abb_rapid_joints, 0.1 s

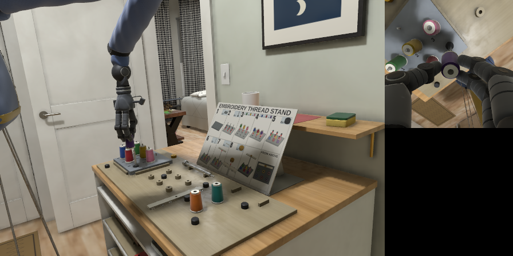R joints 99 16 -114 122 -68 -3 -40, 553 23 170, -1 -1 -100, -60 -80 1, 25, tips 0 -24 176, 15 24 178, -15 24 178. Torso joints 819. Camera 344 -1099 422, 40 89 -21, 90 -42 -8
MoveAbsJ [98.9,16.5,-113.5,121.6,-68.1,-3.0,-40.3], vmax, fine, tool0;
g_MoveTo 24.8;
Set_thumb [0.0,-23.6,176.4];
Set_index [15.2,23.7,178.1];
Set_middle [-15.2,23.6,177.9];
Set_torso [819.0];

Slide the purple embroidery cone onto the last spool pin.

MoveAbsJ [98.9,16.7,-113.6,121.5,-68.0,-3.0,-40.6], vmax, fine, tool0;
g_MoveTo 9.6;
Set_thumb [0.0,-16.8,174.3];
Set_index [15.2,19.7,177.0];
Set_middle [-15.2,17.5,176.0];
